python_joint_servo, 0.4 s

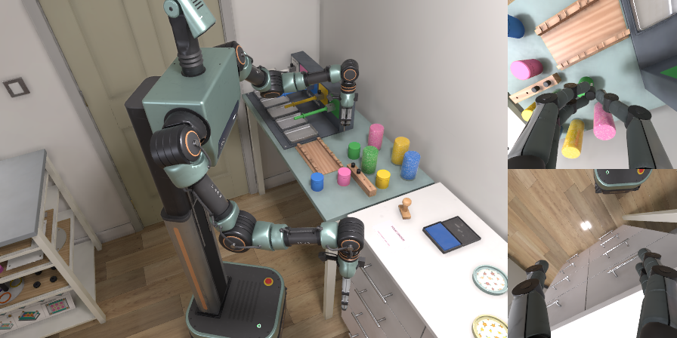R joints 17 1 86 1 -103 -90, 508 -245 931, 0 0 -100, 0 100 0, 126, tips 0 -75 146, 12 74 147, -12 74 147. L joints 16 43 86 43 -104 -89, 472 485 1016, -2 -3 -100, -7 100 -3, 7, tips 0 12 145, 12 -11 147, -12 -12 146. Torso joints 873. Base. Camera 474 -889 1976, -23 71 -66, 97 22 -10
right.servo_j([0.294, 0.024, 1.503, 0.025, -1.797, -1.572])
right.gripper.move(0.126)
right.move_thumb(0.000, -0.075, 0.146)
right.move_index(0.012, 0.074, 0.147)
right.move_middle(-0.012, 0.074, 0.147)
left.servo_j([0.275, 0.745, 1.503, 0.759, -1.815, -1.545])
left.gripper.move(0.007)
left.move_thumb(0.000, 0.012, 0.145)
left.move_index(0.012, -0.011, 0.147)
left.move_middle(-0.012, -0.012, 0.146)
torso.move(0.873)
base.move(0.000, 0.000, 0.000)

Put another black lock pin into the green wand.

right.servo_j([0.295, 0.024, 1.501, 0.024, -1.796, -1.572])
left.servo_j([0.154, 1.039, 1.393, 1.050, -1.654, -1.545])
left.gripper.move(0.000)
left.move_thumb(0.000, 0.006, 0.142)
left.move_index(0.012, -0.006, 0.144)
left.move_middle(-0.012, -0.007, 0.144)
